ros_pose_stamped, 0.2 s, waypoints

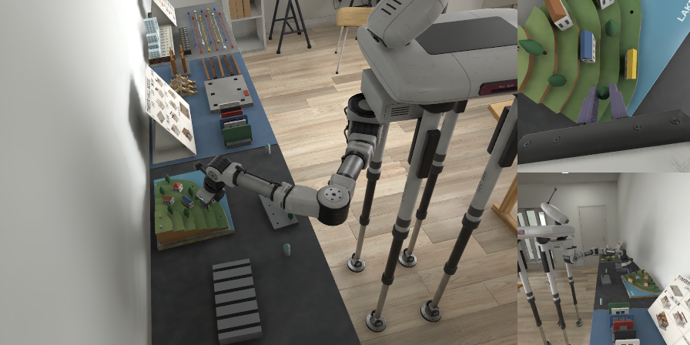R 811 61 88, 34 -26 -90, -61 -79 0, 18. Base. Camera 637 1021 1084, -2 -74 -68, -99 10 -8
pose: {position: {x: 0.8106, y: 0.0614, z: 0.0880}, orientation: {x: 0.924, y: -0.315, z: 0.207, w: 0.072}}
gripper: {position: 0.0184}
base: {forward: 0.0000, left: 0.0000, turn_left: 0.000}

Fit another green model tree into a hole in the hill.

pose: {position: {x: 0.8104, y: 0.0594, z: 0.0780}, orientation: {x: 0.922, y: -0.319, z: 0.208, w: 0.072}}
gripper: {position: 0.0008}
base: {forward: -0.0005, left: 0.0001, turn_left: 0.000}
